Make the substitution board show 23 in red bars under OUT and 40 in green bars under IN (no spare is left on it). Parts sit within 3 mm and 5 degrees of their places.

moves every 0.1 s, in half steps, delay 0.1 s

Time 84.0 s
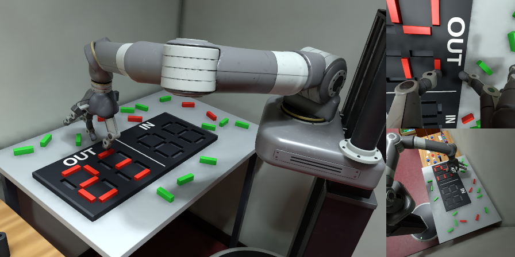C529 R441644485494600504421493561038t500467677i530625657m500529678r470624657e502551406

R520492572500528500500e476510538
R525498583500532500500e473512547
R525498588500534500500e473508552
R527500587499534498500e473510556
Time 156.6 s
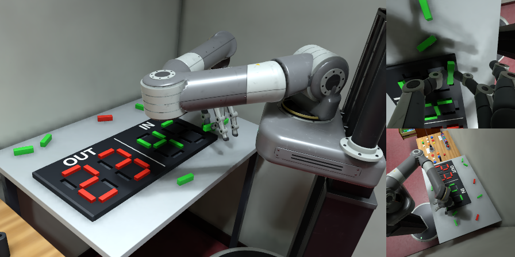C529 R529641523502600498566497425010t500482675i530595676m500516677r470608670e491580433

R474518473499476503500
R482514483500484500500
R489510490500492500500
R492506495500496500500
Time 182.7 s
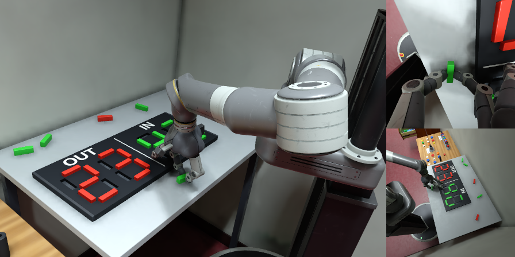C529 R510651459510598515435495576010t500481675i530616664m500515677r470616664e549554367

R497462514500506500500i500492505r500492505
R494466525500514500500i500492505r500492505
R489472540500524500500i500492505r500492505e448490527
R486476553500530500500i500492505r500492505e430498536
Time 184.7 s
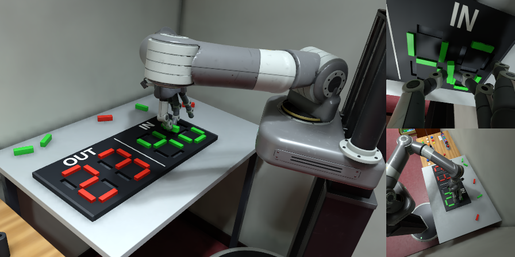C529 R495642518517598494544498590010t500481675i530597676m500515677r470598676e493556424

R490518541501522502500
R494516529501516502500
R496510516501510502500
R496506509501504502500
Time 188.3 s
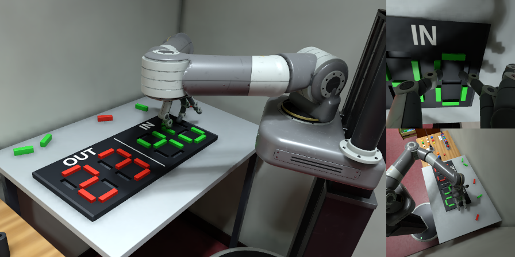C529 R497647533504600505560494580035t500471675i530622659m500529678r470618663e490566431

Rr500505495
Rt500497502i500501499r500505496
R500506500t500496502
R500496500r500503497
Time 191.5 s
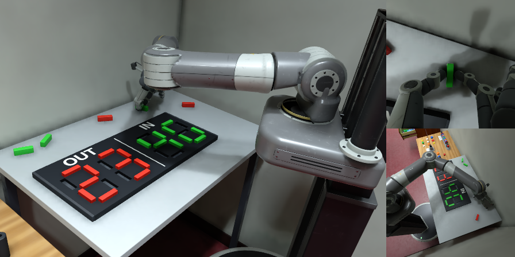C529 R463654576471594518539495592018t500477676i530625657m500518678r470620661e487574466

Rt500504500m500495500
Rt500500501m500499500
Rt500504499i500498502m500493497r500503497
Rt500508497i500494505m500487494r500499500
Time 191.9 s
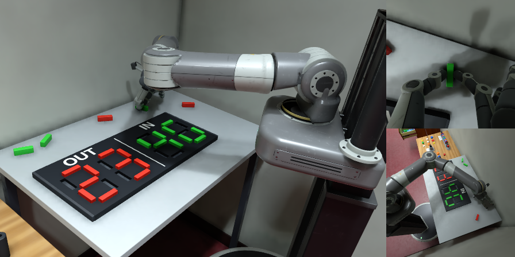C529 R462653576471594518539495592014t500479676i530625657m500516679r470620661e487575466

R501496502t500511495i500493506m500483492r500496504
R501488502i500492506r500494505
R500474500t500512495i500492506m500483493r500495504
R502464496t500511496i500492506r500494504
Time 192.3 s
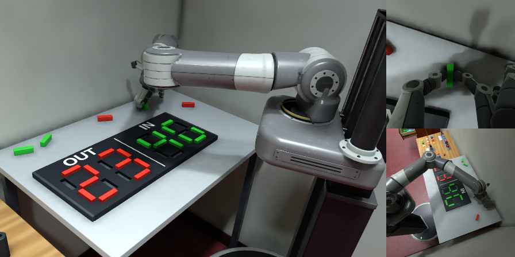C529 R463651576471594518539495592010t500481675i530617663m500514677r470614666e487574466

R516458488498502501500i500492505e498478485
R532458476498506501500i500492505r500497502
R552468459500510500500i500492505
R567480445500510500500i500492505
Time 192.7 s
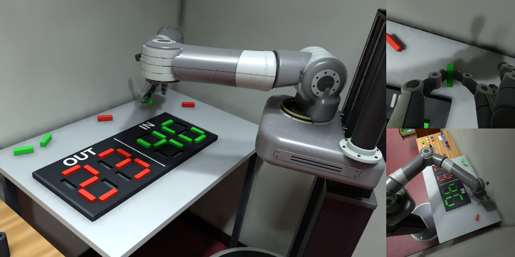C529 R468643572470594518542495591010t500481675i530608669m500514677r470605672e487569462

R577490439497510499500i500492505r500503498e501484443
R581498437496512500500i500493504e503492447
R582502436497514499500
R581502437497512499500
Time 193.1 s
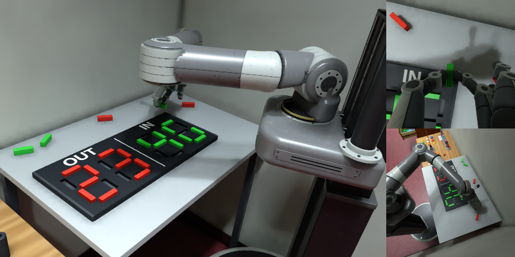C529 R485641558471594520550497587010t500481675i530599675m500514677r470606672e487565449

R577508439497512499500
R570518446497512499500e507504461
R554522458497508499500e505512474
R539520472497506499500
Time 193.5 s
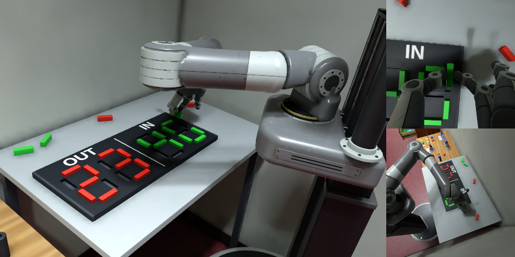C529 R501643546473594522557497582010t500481675i530598675m500514677r470606672e489564438

R525516483
R513508490
hold
R500502500
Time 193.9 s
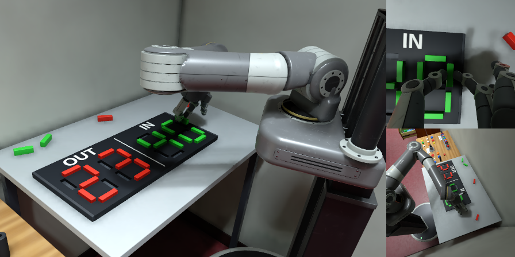C529 R505646542473594522559498581010t500481675i530598675m500514677r470606672e489565436

hold
hold
hold
R500506500502502499500
R497512499503502498500
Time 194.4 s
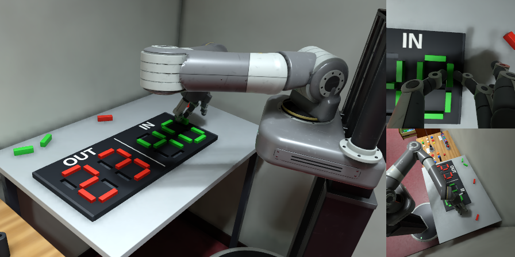C529 R505646542473594522559498581010t500481675i530598675m500514677r470606672e489565436

R497512499
R499510498
R500508500
R500508500
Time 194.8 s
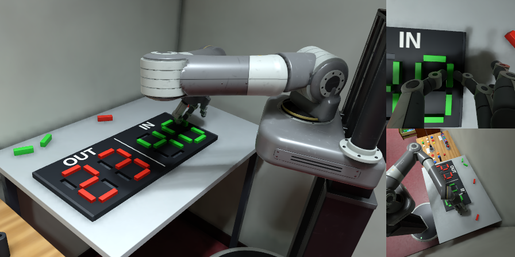C529 R505649542475594523560496580010t500481675i530598675m500514677r470606672e490568434

R500506500
R501506502
hold
R500506500
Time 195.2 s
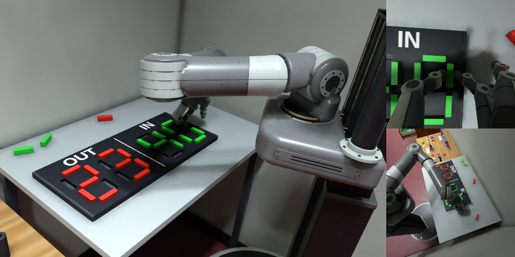C529 R505649542474594523560497580010t500481675i530598675m500514677r470606672e490569434

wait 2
R500504500t500506498m500492497r500501499
R500502500t500499500m500499500r500501500
R500500500t500498500m500501500
R501496502498500497500t500497500m500502500r500502499
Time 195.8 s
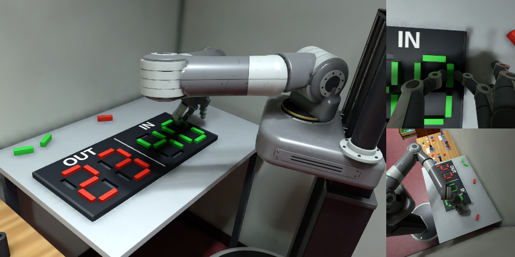C529 R505649542474594523560497580011t500481675i530598675m500515678r470604673e489568434

R501484506491500489500t500496500m500503500
R503472512485500479500t500492500i500508496m500510500r500506496
R509472523483500473500t500490500i500516491m500512500r500511492
R514478531485502472500t500493500i500516490r500509493e488484549
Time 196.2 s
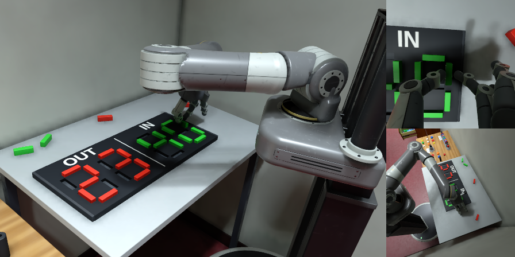C529 R505646543482597517559497580019t500476675i530599675m500519678r470607671e489564438

R516490530486502473500i500511492r500510493e494502551
R512502523487500475500i500505496r500510492e496504543
R505510511493500485500i500514488
R498514501r500506495
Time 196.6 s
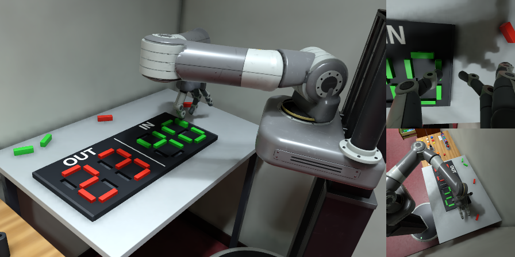C529 R509644549502600506559494580036t500470675i530611668m500529678r470619662e487562449

R498518497
R498520497500500500500t500498501i500509492
R498516497t500495502i500505496
Rt500493503i500505496
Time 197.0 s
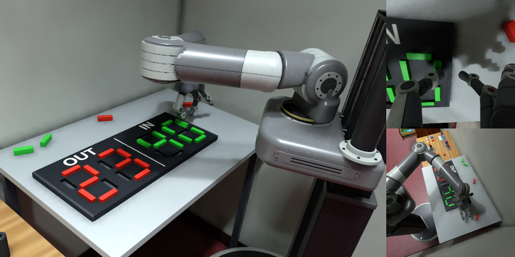C529 R509647549504600506559493580031t500474674i530621660m500529678r470624658e487564449

Rt500491503i500502498
Rt500490504
Rt500484504m500504500
R499498498t500473503i500502498m500512500
R498486497500502500500t500467502m500514500
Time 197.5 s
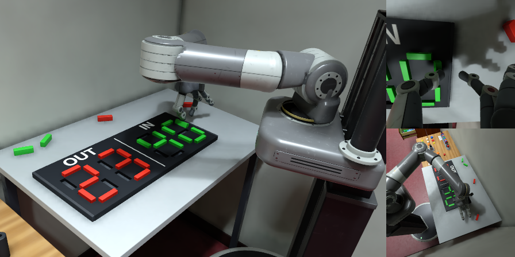C529 R509647549504600505559493580032t500474674i530623659m500529678r470624657e487563450

R496486493500508500500t500466501
R497488495502514499500t500485500i500503497
R498486497500524500500t500503499
R498484497498532501500t500511500
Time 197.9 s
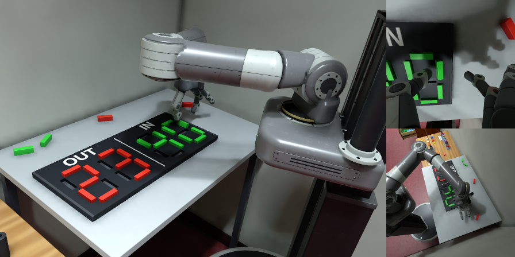C529 R508644548505600505564493577076t500443676i530623659m500542678r470624657e487562448

R497484495498536501500
R497488495500536500500e500516496
R495492496500536500500t500503500
R495496496498538501500
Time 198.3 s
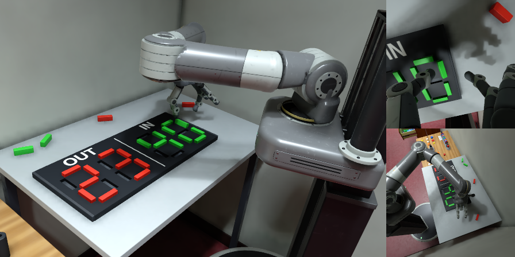C529 R508640547505600504582494557067t500452676i530622659m500543678r470624657e487563448

R497498495499538503500
R497498495501538502500
R497498495500538500500e500518500
R497500495498536501500
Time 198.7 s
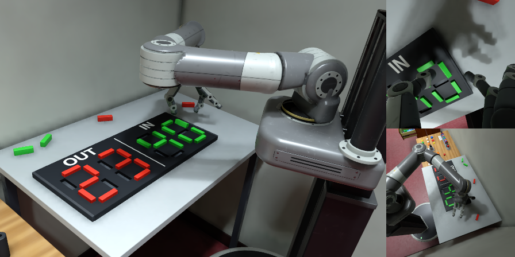C529 R507640546505600502595495531066t500454676i530622659m500543678r470624657e487566447

R497500495498536501500
R497498495501538502500
R495502496501538502500e502526499
R495504496498536501500
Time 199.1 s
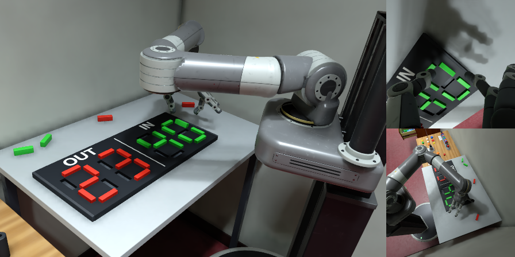C529 R506639545505600500600495502066t500454676i530622659m500543678r470624657e487570447

R497504495498536501500
R497504495501538502500
R497504495501538502500
R497506495500536500500
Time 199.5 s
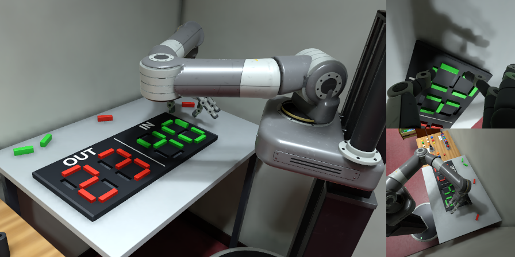C529 R505640544504600499596496473066t500454676i530622659m500543678r470624657e488575447

R497506495500534500500e504530500
R497506495501532502500
R498506497501526502500
R499504498498516501500
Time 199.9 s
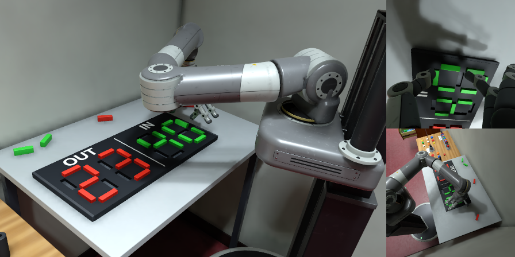C529 R504641543503600499585497448066t500454676i530622659m500543678r470624657e488581446

R499502498498510501500
hold
R500500500500502500500
hold
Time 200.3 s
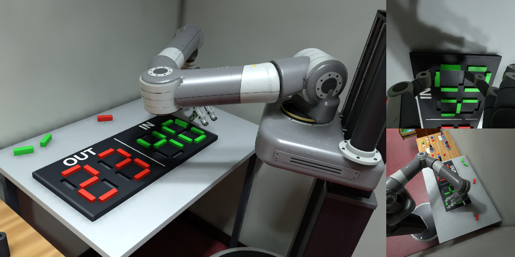C529 R504642542502600498580497441066t500454676i530622659m500543678r470624657e489582446

hold
hold
R503514498500498500500t500504500i500502498m500496500
R504528500t500505500m500495500
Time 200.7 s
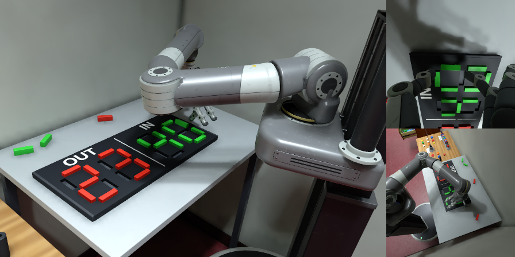C529 R504642542502600498580497440066t500454676i530622659m500543678r470624657e489582446

R503530501502498499500t500505500
R502526499t500505500i500503497m500495500
R502520499t500505500m500495500
R500514500t500505500m500495500
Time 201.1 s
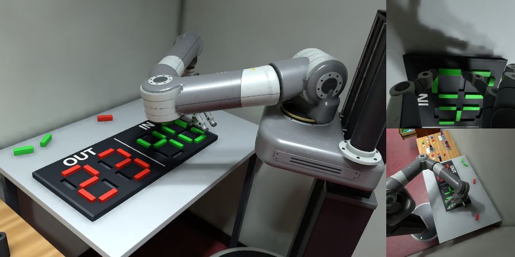C529 R505649542503600499581497441056t500459676i530621660m500538678r470624657e490587446

R500508500t500500499m500495500
Rt500503499m500496499
Rt500507499i500501499m500490498r500497502
R500504500t500512498i500497503m500485496r500493506
Rt500512498i500493505m500484496r500492507
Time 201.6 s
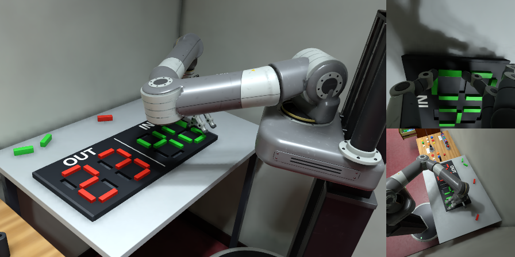C529 R505650542502600499581497441052t500460676i530621661m500535678r470624658e490588445

Rt500512498i500492506m500483496r500492506
Ri500492506r500492506
R500502500i500492505r500492506
R500500500i500493505r500492505
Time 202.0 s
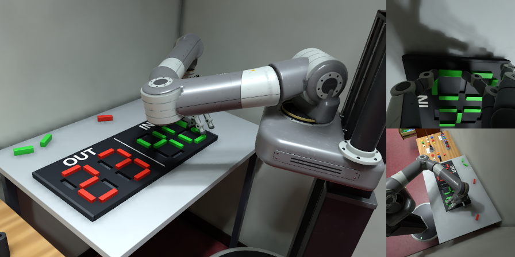C529 R505650542502600499581498441050t500461676i530613667m500535678r470614666e490588445

R500496500i500496503r500492505
R502492499i500496503r500496502
R502486499i500500499r500495503
R500480500r500495503
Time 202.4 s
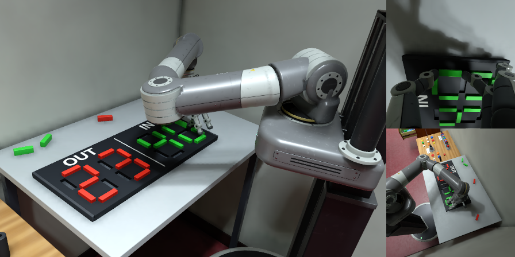C529 R505649542503600499581497441050t500461676i530607671m500535678r470605671e490588445

R500474500
R500470500
R500480500
hold
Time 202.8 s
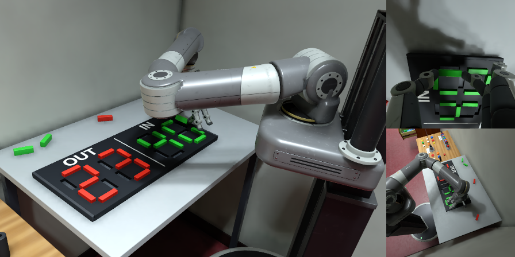C529 R505644542503600499581497441050t500461676i530602674m500535678r470601674e489583446

hold
Ri500503498r500503498
Rr500507496
hold
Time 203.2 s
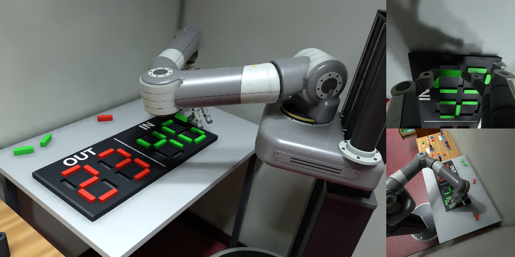C529 R505643542503600499581497441050t500461676i530601675m500535678r470602674e489582446

Ri500503498r500507496
Ri500503498r500507496
Rr500506496
Ri500503498
Ri500503498r500503498
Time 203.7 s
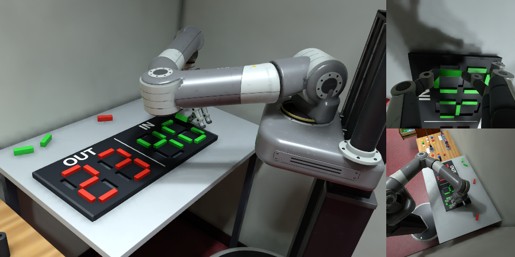C529 R505643542503600499581497441050t500461676i530599676m500535678r470612668e489582446

hold
hold
hold
Re497476502
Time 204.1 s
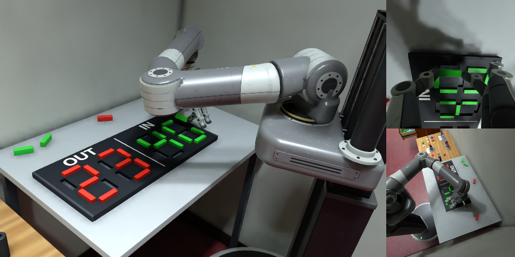C529 R505643542503600499581497441050t500461676i530596677m500535678r470615666e489582446

Re494454501
Re494442501
Re496444500
Re497446499
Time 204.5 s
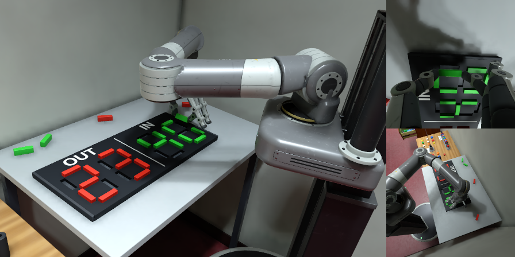C529 R505643542502600498581497441050t500461676i530596677m500535678r470615665e488574446

hold
Re500450504
Re501436506
R504494502503500498500
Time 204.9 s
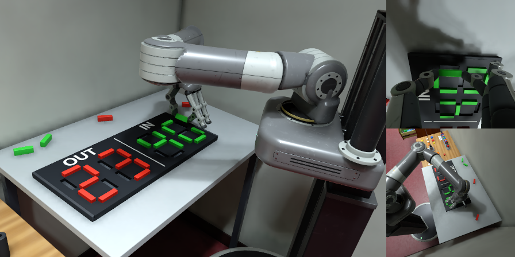C529 R505643542502600499581497441050t500461676i530596677m500535678r470615665e487563446

R511488507509500495500e501500483
R520484509516500488500e504518467
R527484514521500485500e502536457
R531498516525500483500
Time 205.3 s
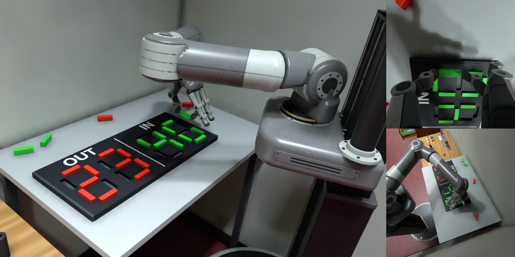C529 R508641544509599507581497441050t500461676i530596677m500535678r470615665e488560443

R532512518526500482500
R535522519527500479500
R535522519527500479500
R532522518526498482500
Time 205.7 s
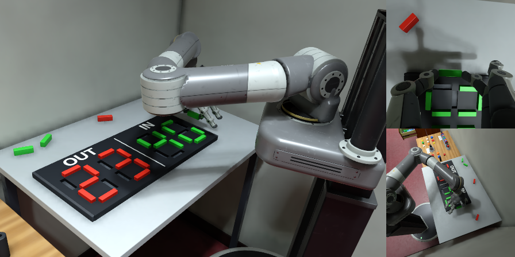C529 R516643549523594526580497440050t500461676i530596677m500535678r470615665e490576433

R531522516525498483500
R526518512519500486500
R520514509513500490500e517540482
R511508507509500495500e505510490
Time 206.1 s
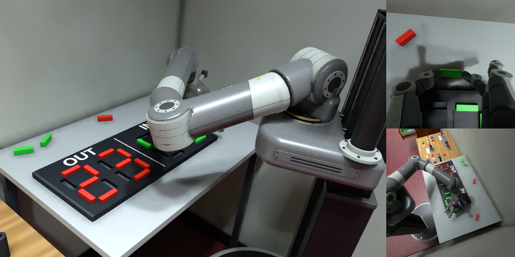C529 R522647552533585541580497440050t500461676i530596677m500535678r470615665e497594426

R505504504505500497500e500494493
R503510501e501498495
R500524500e505512497
R500526500e503510498
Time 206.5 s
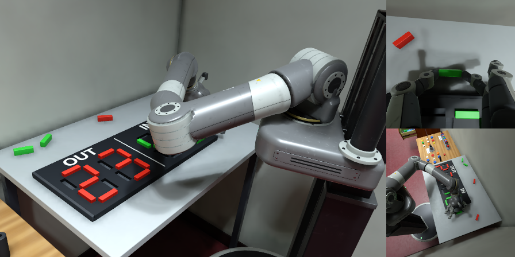C529 R524650553535583543580498440050t500461676i530596677m500535678r470615665e497595424

R500520500e499496498
R500512500e495486499
R500506500e493480500
R500504500e496486500
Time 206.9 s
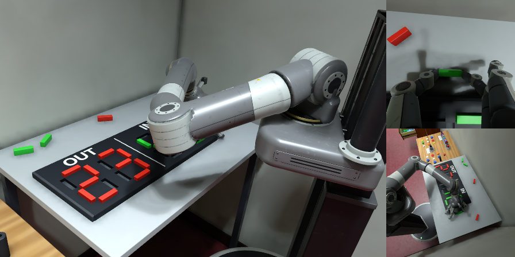C529 R524654553535583544580497441050t500461676i530596677m500535678r470615665e497595424

R500504500500500500500e499496498
hold
hold
Rt500510498i500503499m500485496r500502499
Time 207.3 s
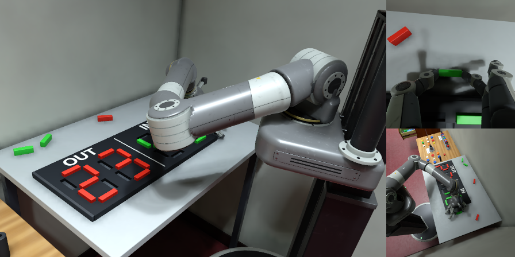C529 R523654553535583544580498441050t500461676i530596677m500535678r470615665e497593424

Rt500505499i500501499m500493499r500501499
Rt500499500i500501500m500501500r500499500
Rt500498500i500499501m500502500r500499500
Rt500497500i500496502m500503500r500502499
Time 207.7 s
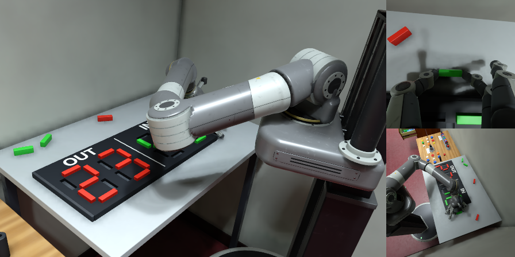C529 R523654553535583544580498441053t500460676i530597677m500536678r470612667e497593424

Rt500496500i500497502m500503500r500502499
Rt500490500i500510494m500509500r500510492
Ri500524486m500510500r500507495
Ri500520488r500512489
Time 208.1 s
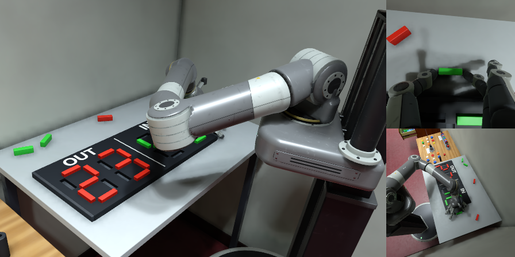C529 R524654553535583543580497441064t500455676i530596677m500542678r470615665e497593424

Ri500520486r500510490
Ri500512491r500508493
Ri500507495r500505495
R500498500i500505495r500500501
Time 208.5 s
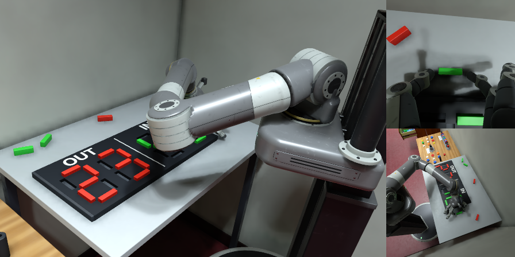C529 R523654553535583544580497441075t500450676i530618663m500548678r470627655e497593424

R501496502i500506495
R501494502i500505496
R500484500i500507494
R500474500i500504496
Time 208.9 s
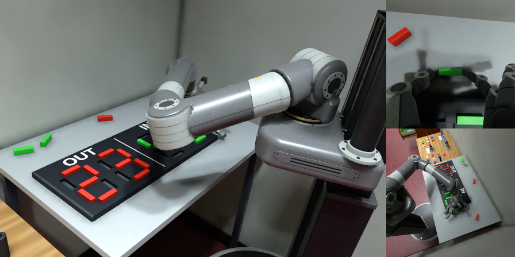C529 R524653553535583544580497441075t500450676i530622660m500548678r470625657e496593424

R502466499
R500462500
R500472500
R500488500
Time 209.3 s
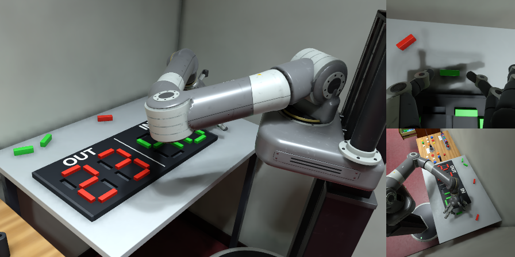C529 R524645553535583544580498441075t500450676i530624657m500548678r470625657e495588424

hold
hold
R502498499498494501500t500502500m500498500
R503494501497486502500t500510500m500490500
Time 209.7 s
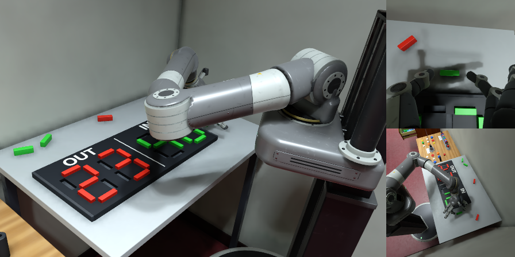C529 R524645553534583544581497441075t500450676i530624657m500548678r470625657e495587424

R504490502493478504500t500512500m500488500
R502488503490472506500t500512500m500488500
R504490502489468505500t500512500m500488500e488452515
R505492501489466505500t500504499m500495499r500499501e489454523
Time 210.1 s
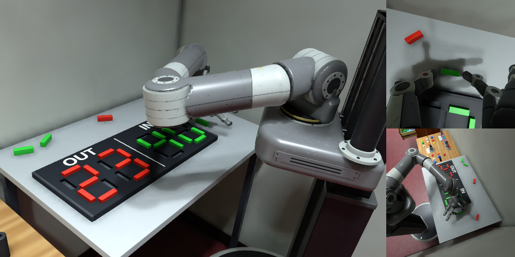C529 R524643554524587544590497457053t500460676i530624657m500536678r470625657e493579425

R504492502486466504500t500513497i500495504m500481495r500497503
R504494502486466504500t500502500i500501500m500499500r500499500
R504498502488466503500t500512497i500497503m500484496r500498502
R505498504488466500500t500500501i500503498m500505502r500502498
